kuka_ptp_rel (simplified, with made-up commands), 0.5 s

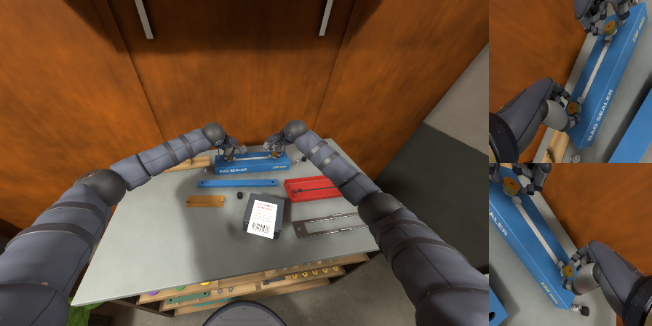R joints 60 22 -50 75 37 -69 9, 705 -138 72, 12 -15 -98, 90 44 5, 17, tips 15 24 124, 15 70 125, 6 43 73, -9 39 64, -22 40 58. L joints 73 23 -75 79 44 -64 30, 683 68 74, 12 15 -98, -90 43 -5, 18, tips 15 -24 125, 15 -70 126, 6 -43 74, -10 -39 65, -21 -39 60. Torso joints 630. Base. Head 0 43. Camera 133 -1 547, 73 0 -68, 0 -100 0

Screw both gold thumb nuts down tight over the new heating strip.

R: PTP_REL {A1 5.19, A2 -1.42, A3 3.20, A4 -18.98, A5 36.50, A6 -2.13, A7 -61.57}
R: GRIP(12.1)
R: SET_thumb({thumb_x 0.9, thumb_y 5.2, thumb_z 0.0})
R: SET_index({index_x 0.1, index_y -4.0, index_z 0.1})
R: SET_middle({middle_x 0.1, middle_y 0.9, middle_z 1.2})
R: SET_ring({ring_x -0.9, ring_y 1.4, ring_z 1.9})
L: PTP_REL {A1 1.66, A2 -14.28, A3 -0.46, A4 -14.13, A5 -12.05, A6 -25.51, A7 35.74}
L: GRIP(9.9)
L: SET_thumb({thumb_x 0.1, thumb_y -6.9, thumb_z 0.0})
L: SET_index({index_x 0.2, index_y 5.9, index_z 0.8})
